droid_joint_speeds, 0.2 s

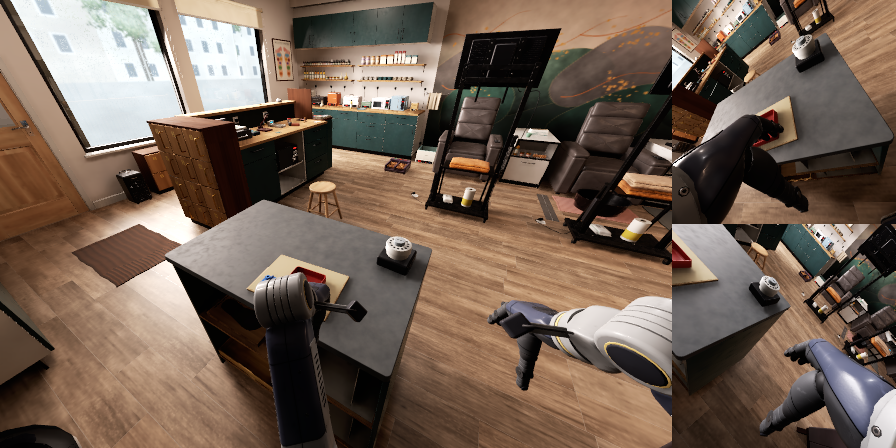R joints 70 68 -65 127 58 -96 41, 414 -253 1062, 0 0 -100, 100 0 0, 96, tips 15 -12 123, 21 106 124, 4 106 125, -13 107 122, -28 104 102. L joints -68 46 60 121 -40 -98 -20, 440 112 1010, 0 0 -100, -100 0 0, 96, tips 15 12 123, 21 -106 124, 4 -106 125, -13 -107 122, -28 -104 102. Torso joints 607. Base. Camera 119 16 1489, 83 15 -54, 18 -98 0

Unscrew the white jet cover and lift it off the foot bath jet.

[0.00, 0.00, 0.00, -0.01, 0.00, 0.01, 0.00, 0.00, 0.000, 0.000, 0.000, 0.000, 0.000, 0.000, 0.000, 0.000, 0.000, 0.000, 0.000, 0.000, 0.000, 0.000, 0.000, 0.01, 0.01, -0.01, -0.01, -0.01, 0.00, 0.00, 0.00, 0.000, 0.000, 0.000, 0.000, 0.000, 0.000, 0.000, 0.000, 0.000, 0.000, 0.000, 0.000, 0.000, 0.000, 0.000, 0.000, 0.086, -0.190, 0.29]
